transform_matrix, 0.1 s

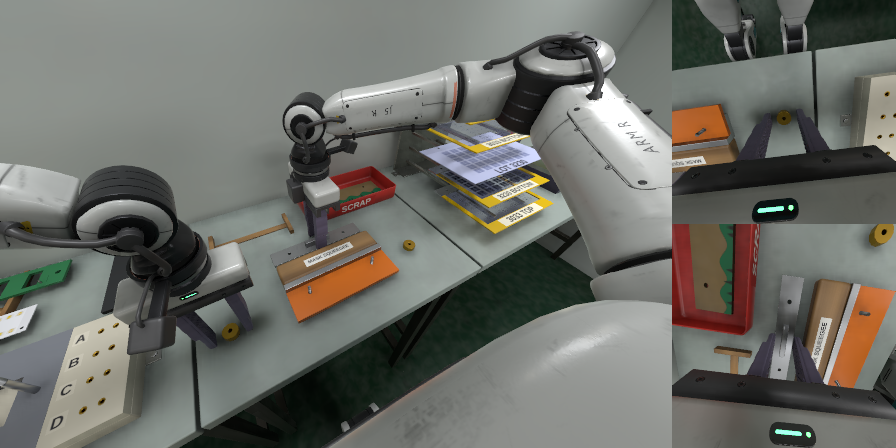R 480 -151 26, 0 0 -100, -100 -4 0, 32. L 354 58 20, 0 0 -100, -5 100 0, 46. Base. Camera 144 -36 403, 65 -32 -69, -44 -90 0
right matrix: 0.043 -0.999 0.000 0.480 -0.999 -0.043 -0.001 -0.151 0.001 0.000 -1.000 0.026; gripper: 0.032
left matrix: -0.999 -0.046 0.002 0.354 -0.046 0.999 0.003 0.058 -0.002 0.003 -1.000 0.020; gripper: 0.046
base: 0.000 0.000 0.000

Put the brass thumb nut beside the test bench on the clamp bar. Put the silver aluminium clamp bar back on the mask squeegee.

right matrix: 0.043 -0.999 0.002 0.480 -0.999 -0.043 -0.001 -0.151 0.001 -0.001 -1.000 0.024
left matrix: -0.999 -0.046 0.003 0.354 -0.046 0.999 0.003 0.058 -0.003 0.003 -1.000 0.018
